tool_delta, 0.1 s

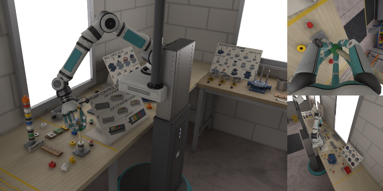R -309 807 1250, 42 82 -38, -46 -18 -87, 24, tips 0 -21 145, 24 -7 149, 10 20 147, -8 16 145, -19 -5 145. Base. Camera 1744, 2 43 90, 100 -4 0

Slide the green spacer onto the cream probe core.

R473490540503502495485t500505498i484504492m497487494r501492497l504500498 B500500500
